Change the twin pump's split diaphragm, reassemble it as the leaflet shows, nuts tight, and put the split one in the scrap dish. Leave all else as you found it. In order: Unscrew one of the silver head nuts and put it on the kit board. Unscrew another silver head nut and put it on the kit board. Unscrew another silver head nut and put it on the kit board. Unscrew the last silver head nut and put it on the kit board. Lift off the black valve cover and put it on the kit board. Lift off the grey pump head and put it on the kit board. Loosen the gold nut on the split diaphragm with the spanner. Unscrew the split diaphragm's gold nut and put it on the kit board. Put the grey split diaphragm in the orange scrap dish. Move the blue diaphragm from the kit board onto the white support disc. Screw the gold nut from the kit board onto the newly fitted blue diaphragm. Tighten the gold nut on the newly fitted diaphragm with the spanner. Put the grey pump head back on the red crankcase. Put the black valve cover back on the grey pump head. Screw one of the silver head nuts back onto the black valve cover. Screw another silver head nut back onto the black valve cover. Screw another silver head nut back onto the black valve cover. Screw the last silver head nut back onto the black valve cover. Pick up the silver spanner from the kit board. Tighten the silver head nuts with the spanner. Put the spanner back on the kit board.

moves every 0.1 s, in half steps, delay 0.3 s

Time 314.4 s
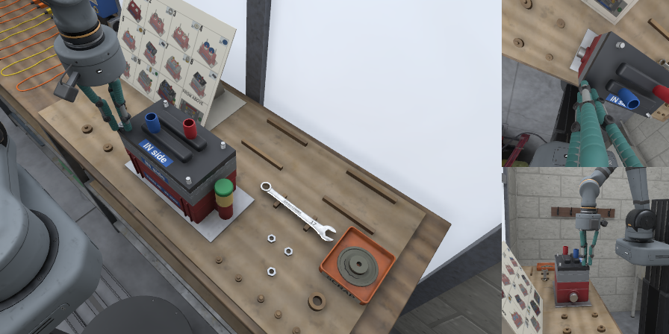C554 R430627373500600500592500539016e403513339

R500504500500612500500
R500504500500612500500
R500504500502610501500
R500504500502612501500
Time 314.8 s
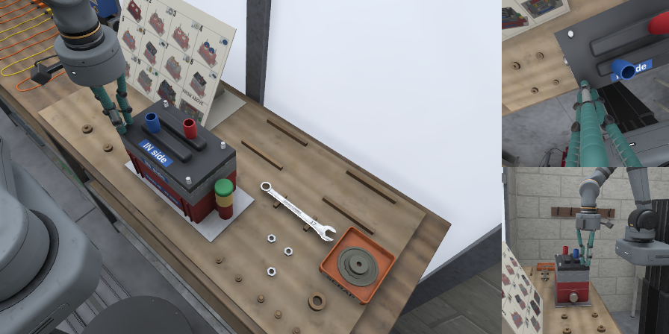C554 R430627373500600500590500457016e403514339

R500504500502612501500e493508499
R500502500500612500500
R500502500500610500500
R500502500500610500500
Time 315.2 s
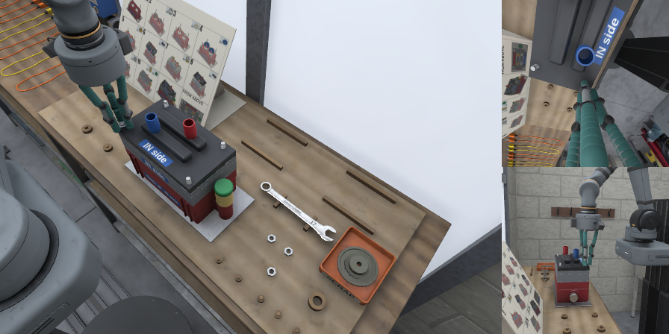C554 R430627373500600500529500404016e402514339

R500502500500610500500
R500502500502610501500
R500502500502610501500
R500502500500610500500
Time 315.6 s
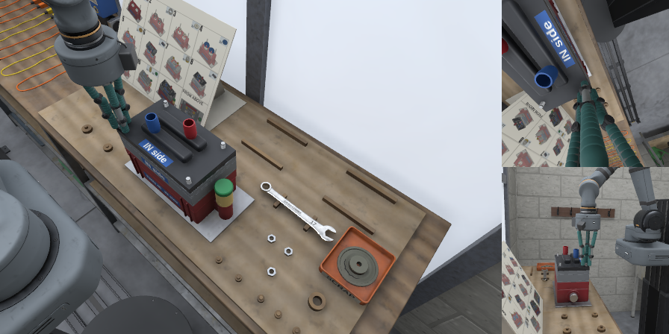C554 R430628373500600500448500415016e401515339

R500502500500612500500
R500502500500612500500
R500502500500602500500
R500502500500564500500
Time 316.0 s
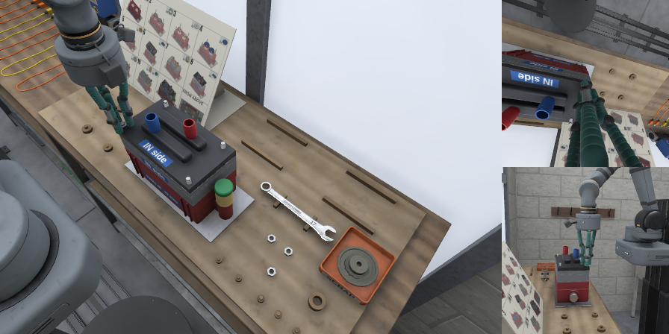C554 R430628373500600500402500482016e401515339

R500502500500522500500
hold
hold
R500502500500488500511
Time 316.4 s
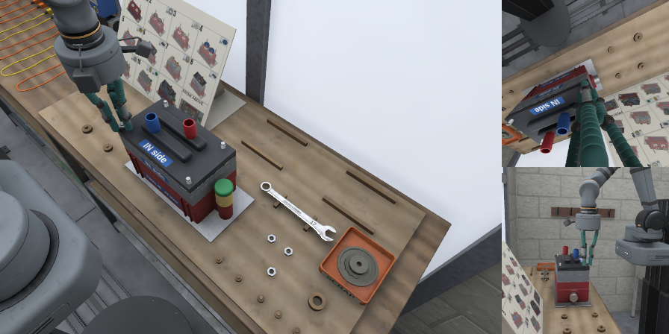C554 R430628373500600500409500541016e401516339

R500500500500472500500
R500498500500436500500
R500496500500400500500
R500496500500386500500
